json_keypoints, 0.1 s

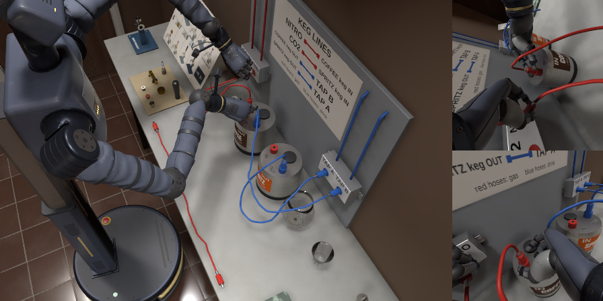R 622 83 1072, 54 54 -65, 70 -72 -1, 21, tips 16 22 124, 15 72 125, 7 44 68, -10 41 60, -22 40 55. L 647 203 1099, 52 8 -85, -16 99 -1, 6, tips 15 -31 124, 16 -60 125, 7 -45 62, -10 -43 56, -22 -41 51. Base. Camera 276 -844 2180, 16 55 -82, 96 -27 0
{"right": {"points": [557.1, 19.0, 1150.1, 607.6, 97.9, 1072.4, 635.9, 68.7, 1071.9], "thumb": [16.3, 22.4, 123.9], "index": [15.2, 72.1, 125.0], "middle": [6.6, 44.0, 68.4], "ring": [-10.2, 40.8, 60.2], "little": [-21.8, 40.3, 54.5]}, "left": {"points": [584.9, 194.1, 1201.1, 645.1, 216.5, 1099.0, 649.3, 190.5, 1099.1], "thumb": [15.0, -31.2, 123.8], "index": [16.0, -59.8, 125.3], "middle": [6.8, -45.5, 62.2], "ring": [-9.9, -43.3, 55.5], "little": [-21.7, -41.5, 50.6]}, "base": [0.0, 0.0, 0.000]}

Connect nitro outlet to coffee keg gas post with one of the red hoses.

{"right": {"points": [539.5, 4.5, 1158.9, 589.8, 83.6, 1081.2, 618.8, 53.8, 1080.8], "thumb": [16.1, 21.2, 123.8], "index": [15.4, 71.9, 125.3], "middle": [6.6, 43.9, 72.8], "ring": [-10.3, 40.8, 62.2], "little": [-21.7, 39.5, 56.4]}, "left": {"points": [591.7, 195.5, 1200.9, 652.5, 214.8, 1098.8, 655.6, 195.0, 1098.9], "thumb": [16.0, -43.2, 120.8], "index": [17.0, -49.1, 122.1], "ring": [-10.0, -42.8, 55.6], "little": [-20.9, -40.6, 51.5]}}
